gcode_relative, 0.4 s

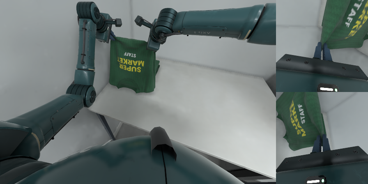R 646 49 1127, 73 28 -62, 67 -12 74, 7. L 684 258 1129, 75 -5 -66, -66 12 -74, 7. Base. Head 10 48. Camera 107 14 1353, 66 12 -74, 17 -98 0

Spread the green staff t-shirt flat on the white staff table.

T1 G91 G1 X28.1 Y-5.1 Z-18.6 A-0.3 B0.5 C0.0 S5.5
T2 G91 G1 X28.9 Y-4.4 Z-19.1 A-0.1 B0.8 C-0.1 S6.4
